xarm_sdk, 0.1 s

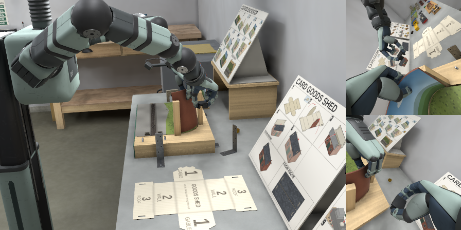R 546 -146 189, -13 29 -95, 91 42 0, 26, tips 13 17 105, 20 56 105, 5 56 105, -9 37 47. L 511 -26 177, 14 -2 -99, -57 82 -10, 0, tips 13 -32 104, 19 -44 105, 5 -42 105, -8 -31 50. Base. Camera 406 -1306 590, 4 94 -35, 100 -6 -5
right.set_servo_cartesian([545.8, -145.5, 189.1, 179.8, -18.3, 114.7])
right.set_gripper_position(271)
right.move_thumb(13.2, 17.5, 104.6)
right.move_index(20.0, 55.9, 105.2)
right.move_middle(4.8, 55.6, 105.4)
right.move_ring(-8.6, 36.6, 46.8)
left.set_servo_cartesian([511.1, -26.3, 176.6, -174.3, 5.7, -144.5])
left.set_gripper_position(0)
left.move_thumb(13.2, -32.1, 103.8)
left.move_index(19.4, -44.2, 104.7)
left.move_middle(4.8, -42.2, 104.8)
left.move_ring(-8.3, -31.4, 49.7)
base.move(0.0, 0.0, 0.0)

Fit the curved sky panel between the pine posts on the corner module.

right.set_servo_cartesian([545.6, -145.3, 189.2, 179.8, -18.3, 114.7])
right.set_gripper_position(112)
right.move_thumb(13.4, 26.5, 103.2)
right.move_index(18.7, 51.4, 104.5)
right.move_middle(5.4, 51.6, 103.8)
right.move_ring(-8.6, 36.7, 46.9)
left.set_servo_cartesian([511.7, -26.6, 176.3, -174.3, 5.7, -144.5])
left.move_thumb(13.6, -41.5, 100.4)
left.move_index(18.4, -39.6, 102.9)
left.move_middle(4.5, -37.5, 102.4)
left.move_ring(-8.3, -31.9, 50.4)
base.move(0.0, 0.2, 0.0)
